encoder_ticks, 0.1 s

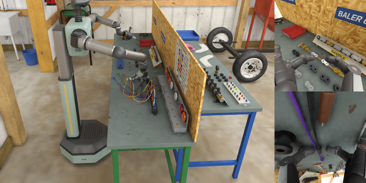R joints 80 26 -107 74 -47 17 -32, 593 -56 4, -3 47 -88, -99 10 9, 25, tips 0 -22 129, 23 103 129, 0 21 131, -23 100 131. L joints 65 87 -76 125 -43 -63 -134, 562 517 227, 73 50 -47, 57 -82 1, 25, tips 0 23 129, 23 -102 129, 0 -20 131, -23 -103 129. Torso joints 821. Base. Camera 429 -2123 1057, 5 87 -49, 100 -5 0
2963,2348,834,2885,1508,2245,1679,25,0,-22,129,23,103,129,0,21,131,-23,100,131,2785,3041,1184,3468,1563,1333,525,25,0,23,129,23,-102,129,0,-20,131,-23,-103,129,821,0,0,2048

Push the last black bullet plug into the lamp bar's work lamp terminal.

2962,2346,833,2881,1508,2247,1679,19,0,-18,129,23,103,129,0,16,131,-23,102,129,2785,3040,1184,3468,1563,1333,525,25,0,23,129,23,-102,129,0,-20,130,-23,-103,129,821,0,0,2048
